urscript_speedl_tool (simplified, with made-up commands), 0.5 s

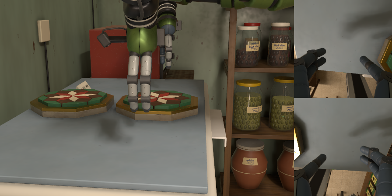R 64 168 1185, 0 100 1, -3 -1 100, 75, tips 0 -47 145, 12 46 147, -12 46 147. L -10 167 690, 0 100 0, 12 0 99, 76, tips 0 47 146, 12 -46 147, -12 -46 147. Base. Camera 273, 0 24 97, 100 2 0

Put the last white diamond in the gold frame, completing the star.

halt
